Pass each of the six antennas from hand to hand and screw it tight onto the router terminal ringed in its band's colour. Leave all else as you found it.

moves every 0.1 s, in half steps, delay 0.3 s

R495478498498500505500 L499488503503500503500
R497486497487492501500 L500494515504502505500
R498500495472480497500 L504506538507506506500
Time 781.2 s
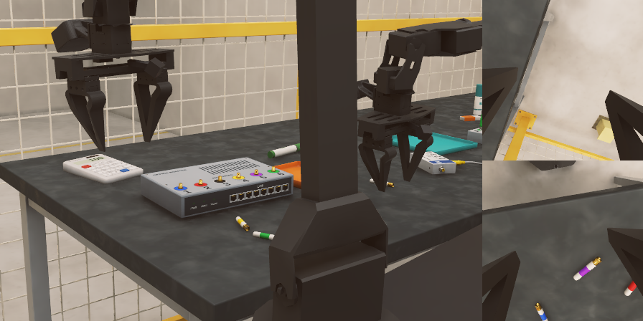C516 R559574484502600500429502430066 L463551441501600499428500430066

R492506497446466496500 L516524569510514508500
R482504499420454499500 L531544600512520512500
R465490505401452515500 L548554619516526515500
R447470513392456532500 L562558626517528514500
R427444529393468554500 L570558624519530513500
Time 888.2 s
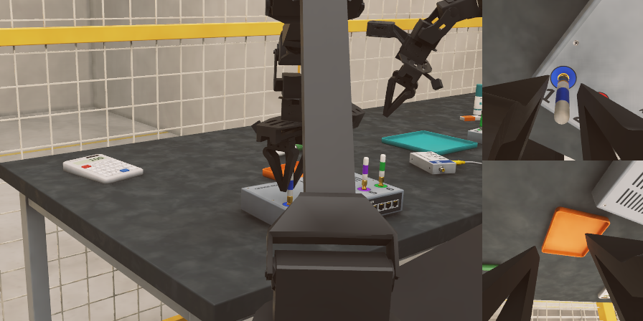C516 R569560549458589516469502405036 L520580491499600499560501580023

L505392506514418498500
L507412506512400497500
L511424504511390495500
L512428501511386495500
L512428501513386494500
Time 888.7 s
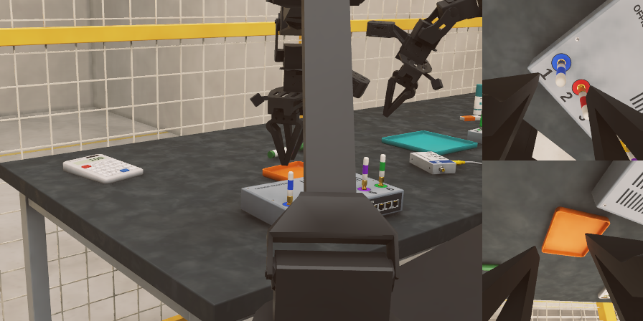C516 R569560549458589516469502405036 L520567491499600502522499598036

L512428501513386494500
L512428501513386494500
L511430499511384495500
L511430499511384495500
L511432499511384495500
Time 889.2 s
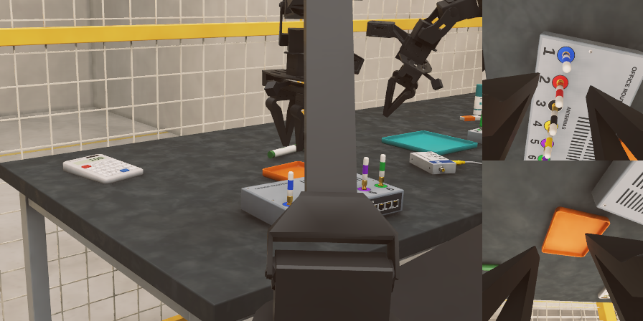C516 R569560549458589516469502405036 L522561490499600502433498574036

L512434501513386494500
L510442502513384494500
L511462506509382496500
L513480509506376495500
L514490516506372495500
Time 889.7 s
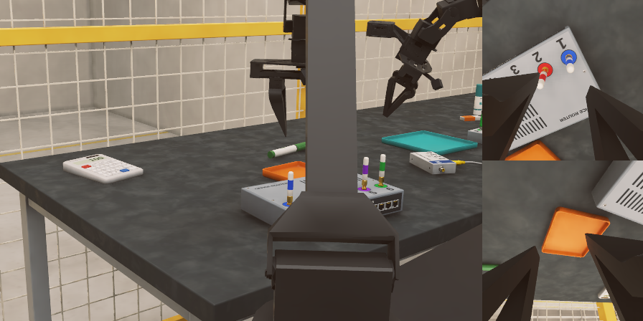C516 R569560549458589516469502405036 L523557489499600502400499505036

L515500519506368495500
L515506524506366495500
L514508526506364495500
L514512526506364495500
L514514526506362495500
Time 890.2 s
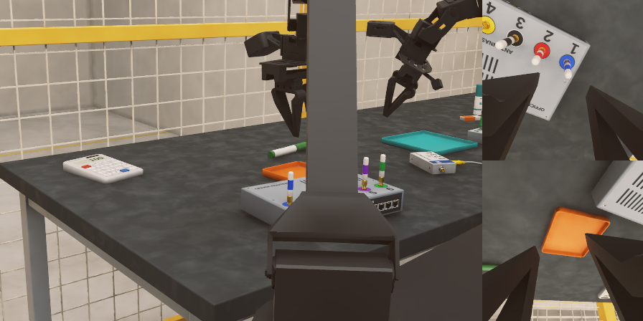C516 R569560549458589516469502405036 L525559491499600502448501414036

L515514528507362497500
L517516527507362497500
L516516526507364497500
L513516525507368497500
L510510522507388497500
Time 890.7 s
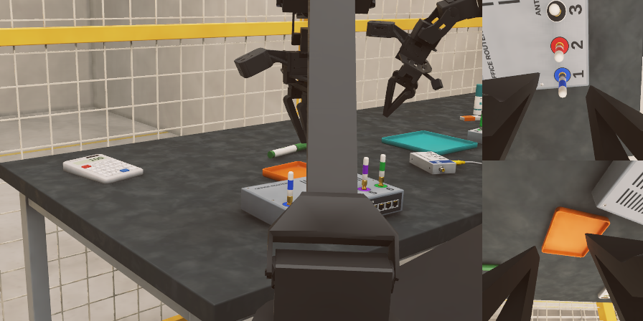C516 R569560549458589516469502405036 L527564495499600502539502408036

L507504519507414497500
L505496515507450497500
L506490513
hold
L504486509506498499500
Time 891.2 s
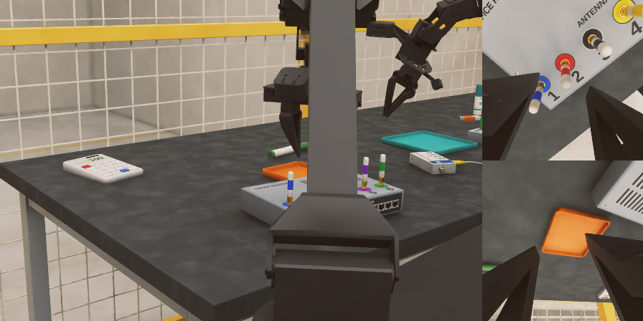C516 R569560549458589516469502405036 L529569497499600502593502462036

hold
hold
L503482503506500499485
L503486501
L505514496504500500500
L504538494503500501500
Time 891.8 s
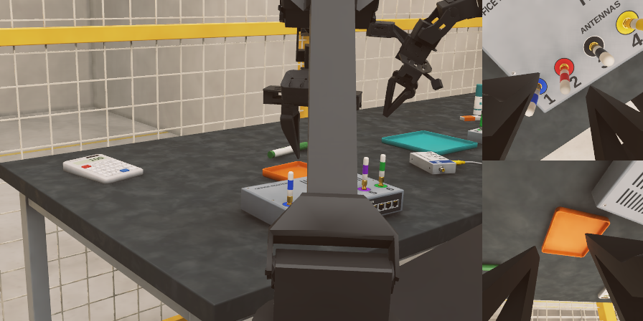C516 R569560549458589516469502405036 L529570498499600503593502464031

L504538494503502501500
L504526498503502501500
L503512501
hold
hold
